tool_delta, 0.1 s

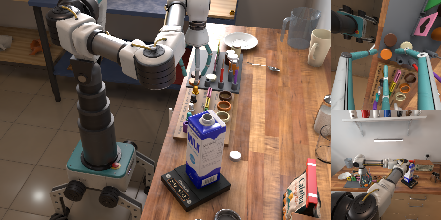R 108 820 1202, 0 100 -1, 89 0 -45, 62, tips 0 -37 199, 33 19 199, -33 19 199. Base. Camera 1770, 0 63 77, 100 0 0

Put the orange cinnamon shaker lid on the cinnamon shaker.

R501499505500500500495t500504500i496498500m504497500 B500500500
